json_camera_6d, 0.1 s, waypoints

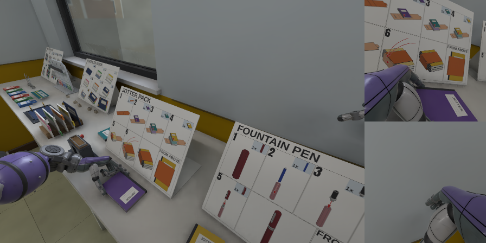R 412 -22 387, -36 9 93, 90 -24 37, 96, tips 15 -12 123, 21 105 124, 4 106 126, -13 107 122. L -244 217 601, 64 77 -2, -57 45 -69, 57, tips 15 2 125, 15 -96 126, 7 -44 66, -10 -41 59. Base. Head 19 33. Camera 529, 0 -84 -54
{"right": {"position": [0.412, -0.022, 0.387], "rotation": [-0.256, -0.967, -0.007, 0.897, -0.240, 0.372], "gripper": 0.096, "thumb": [0.015, -0.012, 0.123], "index": [0.021, 0.105, 0.124], "middle": [0.004, 0.106, 0.126], "ring": [-0.013, 0.107, 0.122]}, "left": {"position": [-0.244, 0.217, 0.601], "rotation": [0.521, -0.446, -0.727, -0.568, 0.454, -0.686], "gripper": 0.057, "thumb": [0.015, 0.002, 0.125], "index": [0.015, -0.096, 0.126], "middle": [0.007, -0.044, 0.066], "ring": [-0.010, -0.041, 0.059]}, "base": [0.000, 0.000, 0.000], "head": [0.327, 0.568]}

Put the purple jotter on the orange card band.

{"right": {"position": [0.412, -0.022, 0.386], "rotation": [-0.259, -0.966, -0.007, 0.894, -0.242, 0.378], "gripper": 0.096, "thumb": [0.016, -0.012, 0.123], "index": [0.021, 0.106, 0.124], "middle": [0.004, 0.106, 0.126], "ring": [-0.012, 0.107, 0.122]}, "left": {"position": [-0.207, 0.148, 0.568], "rotation": [0.525, -0.441, -0.728, -0.566, 0.457, -0.686], "gripper": 0.042, "thumb": [0.017, -0.039, 0.122], "index": [0.017, -0.057, 0.126], "middle": [0.007, -0.044, 0.064], "ring": [-0.010, -0.042, 0.057]}, "base": [0.001, 0.000, 0.000], "head": [0.327, 0.568]}
